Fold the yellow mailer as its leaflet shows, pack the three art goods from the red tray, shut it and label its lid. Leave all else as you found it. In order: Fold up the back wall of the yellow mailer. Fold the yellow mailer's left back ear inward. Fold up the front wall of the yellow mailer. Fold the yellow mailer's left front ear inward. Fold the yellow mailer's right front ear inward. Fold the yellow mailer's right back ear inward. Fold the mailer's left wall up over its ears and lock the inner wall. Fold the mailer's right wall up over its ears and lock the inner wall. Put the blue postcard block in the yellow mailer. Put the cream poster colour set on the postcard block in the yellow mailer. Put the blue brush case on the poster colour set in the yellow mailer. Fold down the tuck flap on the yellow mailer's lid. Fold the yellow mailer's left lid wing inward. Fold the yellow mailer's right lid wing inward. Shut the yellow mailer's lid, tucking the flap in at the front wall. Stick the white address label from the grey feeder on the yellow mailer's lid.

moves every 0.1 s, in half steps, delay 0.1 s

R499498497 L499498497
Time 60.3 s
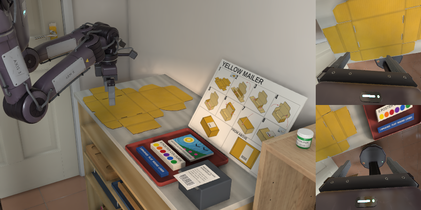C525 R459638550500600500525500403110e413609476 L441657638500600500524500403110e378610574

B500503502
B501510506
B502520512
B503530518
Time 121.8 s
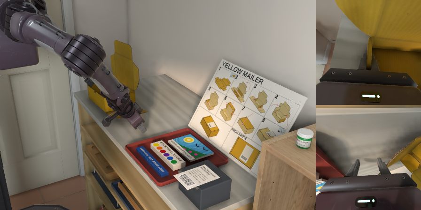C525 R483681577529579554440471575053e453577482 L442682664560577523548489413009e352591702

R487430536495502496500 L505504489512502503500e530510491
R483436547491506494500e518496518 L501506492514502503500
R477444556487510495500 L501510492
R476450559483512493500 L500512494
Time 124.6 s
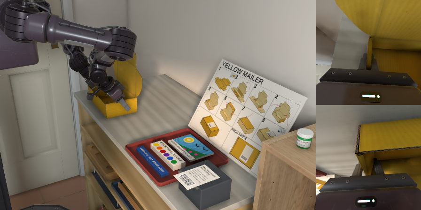C525 R467680615548584526453499588031e471586538 L443682663556577530548500412009e358593700

R505500493501502498494
hold
R505500493498502499494
R504500495
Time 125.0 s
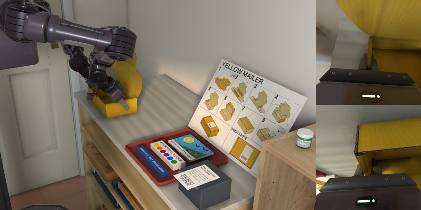C525 R467680615547584527453498588022e471586537 L443682663556577530547500412009e358593700

hold
R503500497497500497494
R504496495
R503494497
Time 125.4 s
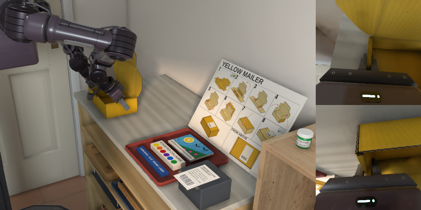C525 R467680615547584528453498588019e471585537 L443682663556577530547500412009e358593700

R503496499496502498494
hold
R501500498496500498500
R501500498496500498495
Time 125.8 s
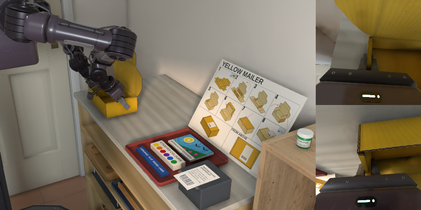C525 R467679615548584527453498588015e471585537 L443682663556577530548500412009e358593700

R501500498498500499495
R500500500498500499495
hold
R499498502500500500497
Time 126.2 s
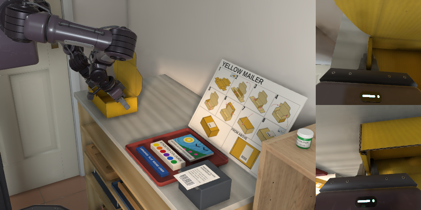C525 R468679614548584526453500588010e471585538 L443682663556577530548500412009e358593700

Re499494508
R497500503500502500497
R497498503
hold
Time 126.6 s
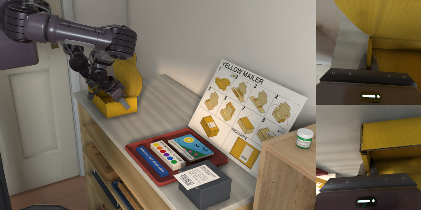C525 R468679614548584526453500588009e471585538 L443682663556577530548500412009e358593700

R497500503
R497506503
R497512503
R497518503
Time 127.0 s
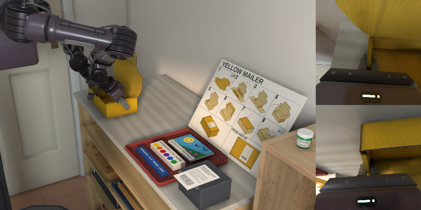C525 R468679614548584526453500588009e471585538 L443682663556577530548500412009e358593700

R497524503
R497532503500500500500
R497538503
R497536503500502500507
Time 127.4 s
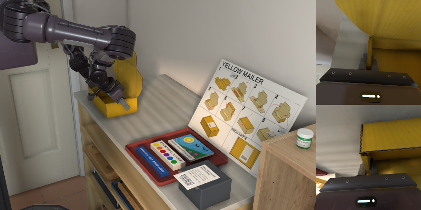C525 R468680614549583526453500588010e471585539 L443682663556577530548500412009e358593700

hold
R497528503501502503500
hold
hold
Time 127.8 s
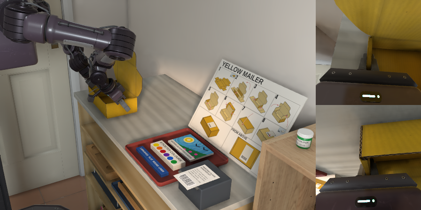C525 R468682614548584526453500588010e471586539 L443682663556577530548500412009e358594700

R497520503 L498512499
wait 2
R497510503503502499514 L498506499502500496515
R497500503503502497521 L499500497502502496521
R498498504 L499498497
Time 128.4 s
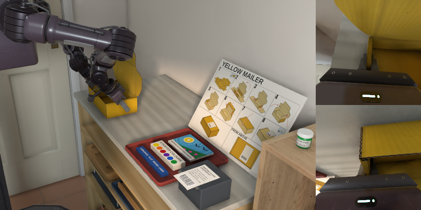C525 R468682614547585525453500588010e471586539 L443682663556577530548500412009e357594700

hold
hold
R496502498501500498500 L499500497503500499500
hold
